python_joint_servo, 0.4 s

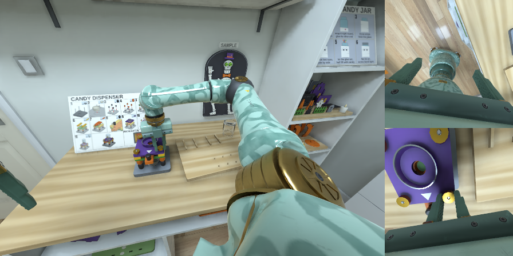R joints 129 66 -119 106 132 -102 111, 471 -367 125, -1 1 -100, -67 -74 0, 23. L joints 140 15 -100 98 161 -105 111, 412 18 285, 0 0 -100, 0 -100 0, 110. Torso joints 261. Base. Head -60 32. Camera 144 -77 478, 43 -73 -53, -86 -51 0
right.servo_j([2.252, 1.160, -2.072, 1.855, 2.308, -1.780, 1.930])
right.gripper.move(0.023)
left.servo_j([2.451, 0.265, -1.747, 1.707, 2.810, -1.835, 1.943])
left.gripper.move(0.110)
torso.move(0.261)
base.move(0.000, 0.000, 0.000)
head.move(-1.039, 0.555)

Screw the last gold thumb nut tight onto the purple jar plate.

right.servo_j([2.351, 1.130, -2.208, 1.852, 2.307, -1.703, 2.793])
right.gripper.move(0.014)
left.servo_j([2.449, 0.264, -1.747, 1.707, 2.807, -1.834, 1.942])
base.move(0.000, 0.000, -0.001)
